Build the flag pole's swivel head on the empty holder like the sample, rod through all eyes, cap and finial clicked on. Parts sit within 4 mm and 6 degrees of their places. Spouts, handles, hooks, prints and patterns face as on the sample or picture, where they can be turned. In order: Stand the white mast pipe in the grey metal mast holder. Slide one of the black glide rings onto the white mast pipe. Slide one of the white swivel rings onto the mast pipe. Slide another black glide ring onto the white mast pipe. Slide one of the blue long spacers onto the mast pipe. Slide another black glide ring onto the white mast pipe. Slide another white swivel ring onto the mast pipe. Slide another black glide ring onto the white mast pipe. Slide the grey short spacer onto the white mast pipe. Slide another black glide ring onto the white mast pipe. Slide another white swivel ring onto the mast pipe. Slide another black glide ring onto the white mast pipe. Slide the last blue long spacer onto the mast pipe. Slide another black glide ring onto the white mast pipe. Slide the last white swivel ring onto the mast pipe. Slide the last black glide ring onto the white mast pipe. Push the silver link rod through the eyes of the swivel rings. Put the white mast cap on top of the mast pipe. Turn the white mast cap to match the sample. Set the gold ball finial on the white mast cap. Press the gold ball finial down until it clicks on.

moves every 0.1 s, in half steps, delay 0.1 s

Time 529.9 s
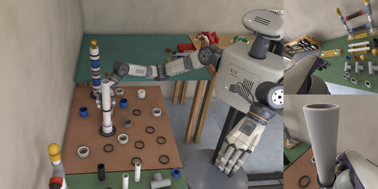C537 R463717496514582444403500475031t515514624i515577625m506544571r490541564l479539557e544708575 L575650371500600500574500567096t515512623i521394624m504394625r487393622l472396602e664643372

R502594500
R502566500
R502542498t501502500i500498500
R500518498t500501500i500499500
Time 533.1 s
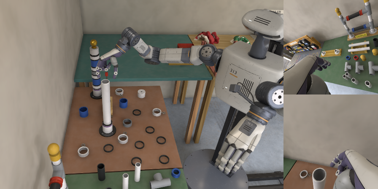C537 R465664498494588453401499511041t515509624i515585626m506544574r490540566l479539559e522676569 L575650371500600500574500567096t515512623i521394624m504394625r487393622l472396602e664643372

R476504390508516501500
R468538395508512499500
R464560408506510499500
R462578422504508499500
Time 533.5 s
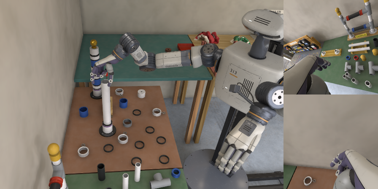C537 R459666477490591459402499522041t515509624i515585626m506544574r490540566l479539559e517676548 L575650371500600500574500567096t515512623i521394624m504394625r487393622l472396602e664643372

R461590432504506501500
R460600443504508499500
R460606453502508500500
R461608465500508500500
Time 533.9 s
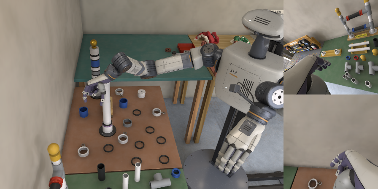C537 R451687463489592463404499527041t515509624i515585626m506544574r490540566l479539559e518682538 L575650371500600500574500567096t515512623i521394624m504394625r487393622l472396602e664643372

R464612474500508502500
R467614480498506502500
R470616484496506503500e515532488
R472616488
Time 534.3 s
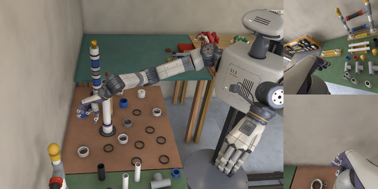C537 R444706459487592463405499531041t515509624i515585626m506544574r490540566l479539559e521689534 L575650371500600500574500567096t515512623i521394624m504394625r487393622l472396602e664643372

R477616491494502503500
R481618496492502503500
R486610500490500503500
R492590501490498503500
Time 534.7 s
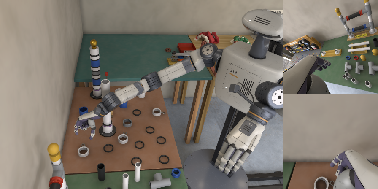C537 R440730457485590460406499533041t515509624i515585626m506544574r490540566l479539559e525697532 L575650371500600500574500567096t515512623i521394624m504394625r487393622l472396602e664643372

R496564501492498503500
R500534500
hold
R500502502
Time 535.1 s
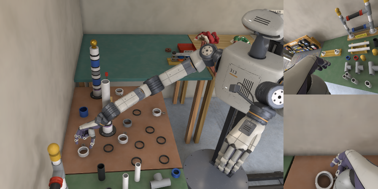C537 R439741457484588456405499532041t515509624i515585626m506544574r490540566l479539559e527700532 L575650371500600500574500567096t515512623i521394624m504394625r487393622l472396602e664643372

hold
hold
R497510494
R495520491500500498500t500501500
R496530488t500506500i500496500m500500499r500500499l500500499
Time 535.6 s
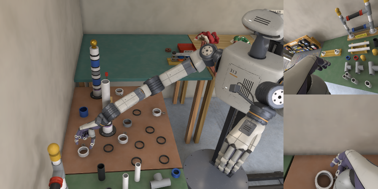C537 R439742456484588456405499532041t515509624i515585626m506544574r490540566l479539559e528700530 L575650371500600500574500567096t515512623i521394624m504394625r487393622l472396602e664643372

R497534492t500502500i500498500m500500501r500501500l500500501
R499532496t500504500i500496500m500500499r500500499l500500499
R500522500t500499500i500501500m500500501r500500501l500500501
R500512500i500501500
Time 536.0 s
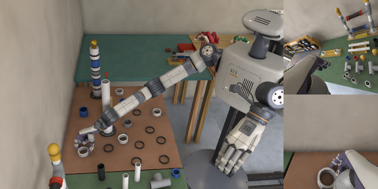C537 R438748455485588455405500532035t515512624i515582626m506544574r490540566l479539559e529701528 L575650371500600500574500567096t515512623i521394624m504394625r487393622l472396602e664643372

R500504500i500501500
hold
Rt500505500i500495500
hold
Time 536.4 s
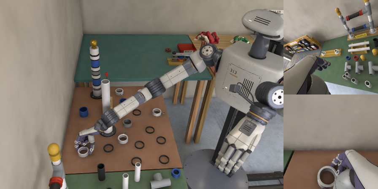C537 R438749455485588455405500532034t515513624i515581626m506544575r490540566l478539560e529701527 L575650371500600500574500567096t515512623i521394624m504394625r487393622l472396602e664643372

Rt500505500i500495500
Rt500501500i500498500
Rt500506499i500494499m500500498r500500498l500500498
Rt500507499i500493499m500500497r500500497l501500497
Rt501508499i501492499m500500497
Rm500500497r500500497l501501497
Rm500500497r500500497
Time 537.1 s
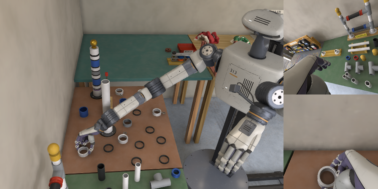C537 R438749455485588456405500532032t515515624i515579625m506544571r490540563l479540556e529701527 L575650371500600500574500567096t515512623i521394624m504394625r487393622l472396602e664643372

Rt500508500m500500497l500500498
Rm500500497r500500497l500500498
hold
R502490500m500500497r500501498l500501498
R502474500500502500500e493492511
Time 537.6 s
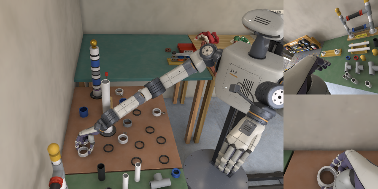C537 R438749455485588456405500532031t515515625i515579625m506544567r491540560l479540554e529701528 L575650371500600500574500567096t515512623i521394624m504394625r487393622l472396602e664643372

R506448501502504500500e488486518
R515420504504504499500m500501499r499501499l500501499
R521396507506506499500
R523386509506504497500
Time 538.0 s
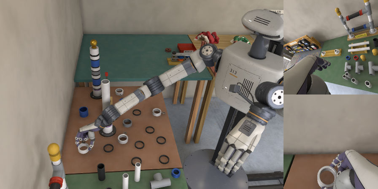C537 R440737456484589457406499534032t515515625i515579625m506544565r490541558l479541553e526698532 L575650371500600500574500567096t515512623i521394624m504394625r487393622l472396602e664643372

R522382511504504497500
R520384514504502497500
R518382518504502497500e477460513
R517384520504502497500e477456511
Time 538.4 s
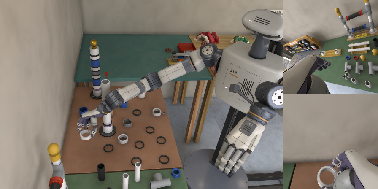C537 R445712459484590461407499537032t515515625i515579625m506545565r490541558l478542552e522692534 L575650371500600500574500567096t515512623i521394624m504394625r487393622l472396602e664643372

R515382524502504500500
R514384526
R512384533500502500500
R513388539500502498500
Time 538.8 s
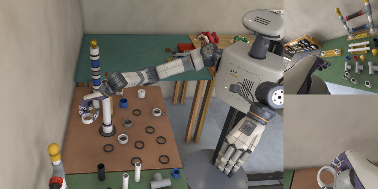C537 R448691463483591462408499539032t515515625i515579625m506545565r490541558l478542552e519684536 L575650371500600500574500567096t515512623i521394624m504394625r487393622l472396602e664643372

R516394546500502500500
R521396552496502501500e486456528
R528410563496502501500
R538424578494502503500
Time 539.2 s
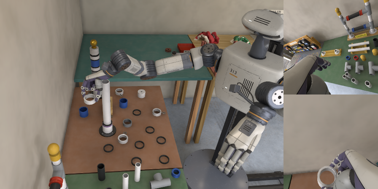C537 R452668474482590460408499540032t515515625i515579625m506545565r490541558l478542552e516676542 L575650371500600500574500567096t515512623i521394624m504394625r487393622l472396602e664643372

R548448589492500503500
R552472592492500503500
R547492581
R536508556500502498500
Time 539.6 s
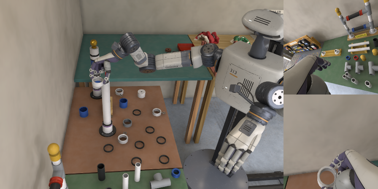C537 R461660490480588457409499541032t515515625i515579625m506545565r490541558l478542552e518677557 L575650371500600500574500567096t515512623i521394624m504394625r487393622l472396602e664643372

R520512530502502498500
R508510511
Rt502508499r500501499
hold
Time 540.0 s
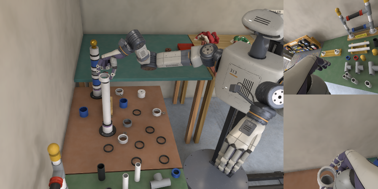C537 R464662496480588457409499542032t515515625i515579625m506545565r490542558l478542552e520678561 L575650371500600500574500567096t515512623i521394624m504394625r487393622l472396602e664643372

hold
R504510501
R506518501
R504522501500498500500
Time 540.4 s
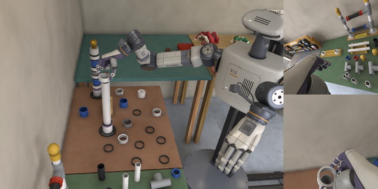C537 R465663496480588457409499542032t516515624i515579625m506545565r490542557l478542552e520679562 L575650371500600500574500567096t515512623i521394624m504394625r487393622l472396602e664643372

R502520500
R500520500
R500522500
R500522502492500503500
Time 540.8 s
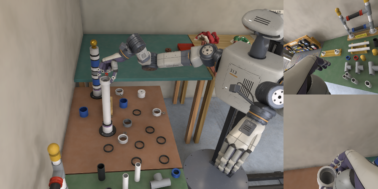C537 R465668496480588457409499541032t516515624i515579625m506545565r490542557l478542552e522681564 L575650371500600500574500567096t515512623i521394624m504394625r487393622l472396602e664643372

R502524502485500508500t499507499e521520536
R503530504479500511500e530526546
R503540504477500509500e536532548
R501566504481500507500
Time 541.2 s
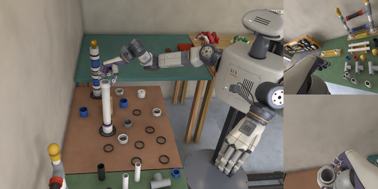C537 R465673496476582448409499541032t515515624i515579625m506545565r490542557l478542552e527686572 L575650371500600500574500567096t515512623i521394624m504394625r487393622l472396602e664643372

R500594502489500506500
R500612502
R502618502
R502618500e543542521
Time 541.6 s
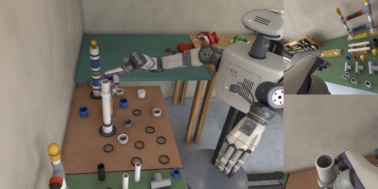C537 R465691496474577442409499541032t515515624i515579625m506545565r490542557l478542552e537696579 L575650371500600500574500567096t515512623i521394624m504394625r487393622l472396602e664643372

R502620500e540540515
R500618500e539540509
R500614502e539540503
R500602502e536536499
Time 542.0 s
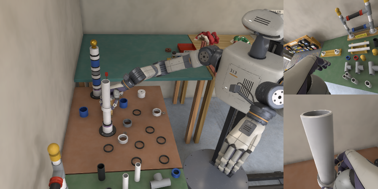C537 R465718496474577442409499541032t515515624i515579625m506545565r490542557l478542552e545704581 L575650371500600500574500567096t515512623i521394624m504394625r487393622l472396602e664643372

R502588502t501508499e530530496
R502562500e520522495
R502540500t501506500i500495500e512514496
R500518500t500502500i500498500
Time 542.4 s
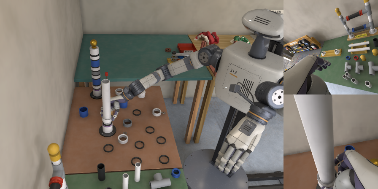C537 R465731496474577442409499541032t515515624i515579625m506545565r490542557l478542552e549709581 L575650371500600500574500567096t515512623i521394624m504394625r487393622l472396602e664643372

Rt499499500i500501500
Rt499496500i500503500
hold
hold
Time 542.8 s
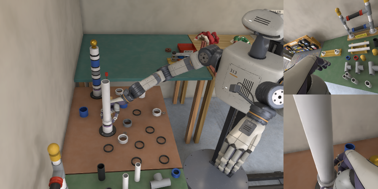C537 R465732496474577443409499541035t515513624i515582625m506545565r490542557l478542552e550709581 L575650371500600500574500567096t515512623i521394624m504394625r487393622l472396602e664643372

Rm500499504r500500502l500498502
Rt500499500m500500506l500498504
Rm500500506r500498506l500500504
Rm500500505l500500503
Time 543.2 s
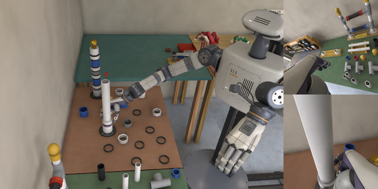C537 R465732496474577443409499541038t515511624i515582625m506544570r490542560l478540555e549709581 L575650371500600500574500567096t515512623i521394624m504394625r487393622l472396602e664643372

Rr500500503l500500503
Rm500499502r500500502
R503494506t500498500i500502500r500500502
R508482513m500500501l501500501
R519468522504502497500i500502500r500500502
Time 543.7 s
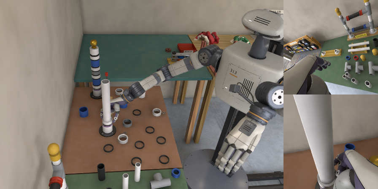C537 R466731497473577442409499541039t515510624i515583625m506543574r490541565l478540558e550708582 L575650371500600500574500567096t515512623i521394624m504394625r487393622l472396602e664643372

R536458530507502495500
R556460525511502494500l500499501
R572476509517502492500e498482518
R574496480521500491500e484496488
